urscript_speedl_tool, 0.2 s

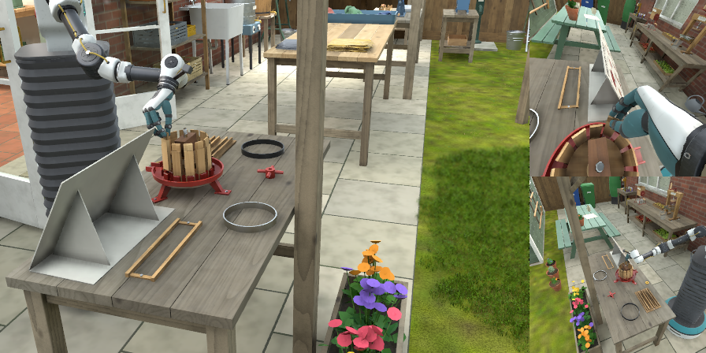R -316 532 1569, 24 92 -30, -73 -3 -69, 2, tips 16 38 125, 24 55 126, 7 55 125, -10 43 57, -22 42 52. Base. Camera 1509, 0 40 92, 100 1 0

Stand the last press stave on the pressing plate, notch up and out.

speedl(in_tool([-0.005, -0.007, -0.001, 0.03, 0.00, 0.04]), a=5)
rq_move(255)
set_thumb([0.000, 0.000, 0.000])
set_index([0.000, 0.000, 0.000])
set_middle([0.000, 0.000, 0.000])
set_ring([0.000, 0.000, 0.000])
set_little([0.000, 0.000, 0.000])
set_base([0.000, 0.000, 0.00])
